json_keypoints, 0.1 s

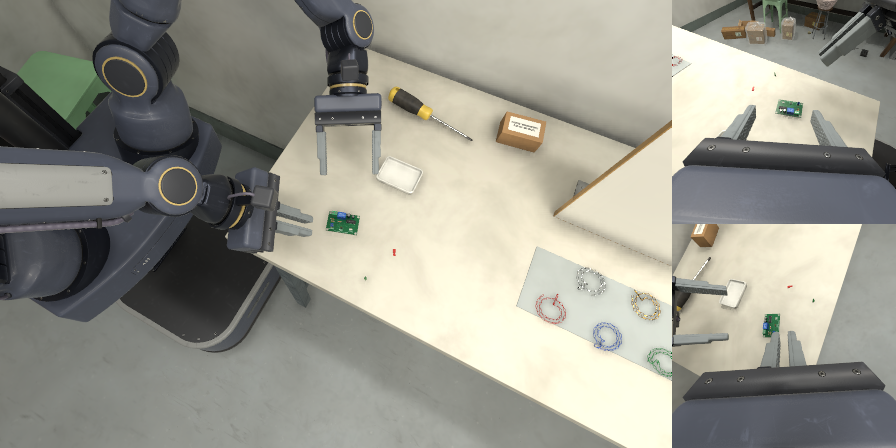R 453 86 106, 53 38 -76, 41 -90 -16, 11. L 465 224 89, 40 -74 -54, -90 -44 -7, 80. Camera 612 -83 649, -19 33 -92, 88 47 -2
{"right": {"points": [389.2, 40.4, 197.4, 446.1, 99.8, 108.7, 458.9, 72.1, 103.8]}, "left": {"points": [416.5, 311.9, 154.1, 420.3, 201.6, 85.5, 509.7, 245.4, 92.7]}}

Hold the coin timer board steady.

{"right": {"points": [387.9, 86.0, 180.1, 442.7, 129.5, 81.4, 453.2, 100.6, 79.3]}, "left": {"points": [433.1, 297.5, 123.0, 425.0, 184.3, 59.7, 518.1, 220.3, 62.1]}}
